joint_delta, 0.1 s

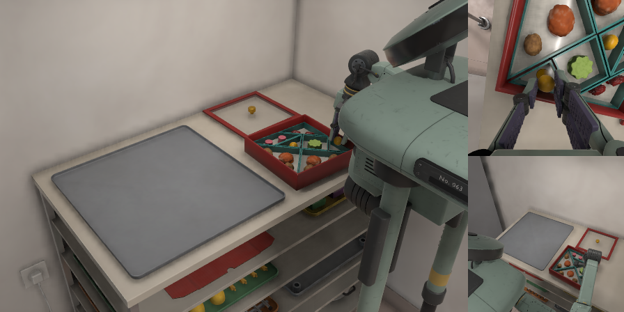R joints 97 90 -74 110 -78 97 -92, 585 -279 72, 10 13 -99, 95 29 14, 24. Torso joints 586. Base. Camera -276 750 868, 67 -49 -55, -59 -81 -1

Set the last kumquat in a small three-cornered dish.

R501495494503494496499498 B500500500
